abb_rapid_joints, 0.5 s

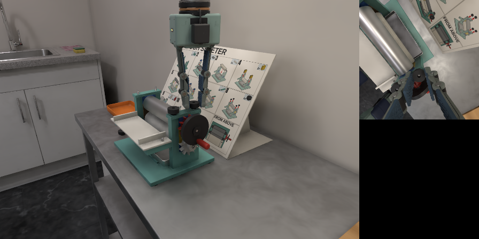R joints -20 28 -16 103 10 50 108, 509 62 984, 0 0 -100, 95 -31 0, 25. Torso joints 387. Base. Camera 186 -389 1171, 49 78 -40, 84 -54 -2
MoveAbsJ [-20.1,28.2,-16.0,103.2,9.7,50.1,107.9], vmax, fine, tool0;
g_MoveTo 25.4;
Set_torso [386.8];
Set_base [0.0,0.0,0.0];

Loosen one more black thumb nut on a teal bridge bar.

MoveAbsJ [-9.3,27.2,-2.2,103.4,0.9,49.4,51.5], vmax, fine, tool0;
g_MoveTo 0.0;
Set_base [0.0,0.1,0.0];
